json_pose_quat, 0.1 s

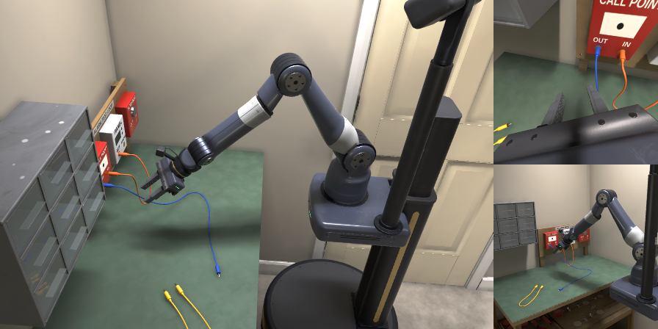R 698 169 194, 75 19 -63, 41 -88 23, 44. Base. Camera 367 1159 1065, 2 -80 -60, -100 -6 4
{"arm": {"position": [0.698, 0.169, 0.194], "rotation": [0.012, 0.870, 0.243, 0.428], "gripper": 0.044}, "base": [0.000, 0.000, 0.000]}

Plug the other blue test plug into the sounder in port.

{"arm": {"position": [0.688, 0.170, 0.190], "rotation": [0.009, 0.866, 0.260, 0.426]}}
